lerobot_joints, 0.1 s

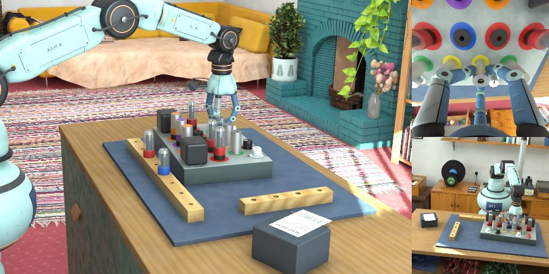R joints -12 58 46 0 70 -43, 666 142 112, 1 2 -100, 58 81 2, 21, tips 0 -17 145, 16 10 146, -17 10 145. Torso joints 311. Base. Camera -72 -1504 646, 37 88 -31, 92 -38 1
{"j1.pos": -11.6, "j2.pos": 58.4, "j3.pos": 46.2, "j4.pos": -0.1, "j5.pos": 69.8, "j6.pos": -42.9, "grip.pos": 15, "thumb_x.pos": 0.0, "thumb_y.pos": -17.2, "thumb_z.pos": 145.1, "index_x.pos": 15.7, "index_y.pos": 10.0, "index_z.pos": 146.1, "middle_x.pos": -17.3, "middle_y.pos": 10.3, "middle_z.pos": 145.5, "t1.pos": 310.9, "forward.pos": 0.0, "left.pos": 0.0, "turn_left.pos": 0.0}

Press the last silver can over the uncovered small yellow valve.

{"j1.pos": -11.6, "j2.pos": 59.2, "j3.pos": 45.8, "j4.pos": -0.1, "j5.pos": 69.6, "j6.pos": -42.9, "grip.pos": 13, "thumb_x.pos": 0.0, "thumb_y.pos": 9.2, "thumb_z.pos": 128.7, "index_x.pos": -20.1, "index_y.pos": -10.3, "index_z.pos": 116.1, "middle_x.pos": 17.0, "middle_y.pos": -10.3, "middle_z.pos": 117.6, "t1.pos": 310.7, "forward.pos": 0.0, "left.pos": 0.0, "turn_left.pos": 0.0}
